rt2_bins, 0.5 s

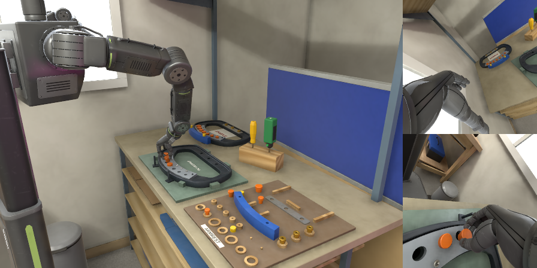R 465 -46 68, 20 6 -98, -38 92 -2, 19, tips 13 22 105, 20 53 106, 5 54 105, -9 36 47, -18 35 43. L 383 402 488, 1 0 -100, -100 0 -1, 81, tips 13 10 103, 18 -89 104, 3 -90 105, -11 -90 102, -24 -88 86. Base. Camera -247 -1087 609, 62 71 -33, 74 -67 -2

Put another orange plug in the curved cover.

0 129 128 124 115 159 127 244 127 128 128 129 128 128 127 129 128 128 128 128 128 128 128 128 128 128 128 128 128 0 128 128 128 128 128 128 128 128 128 128 128 128 128 128 128 128 128 128
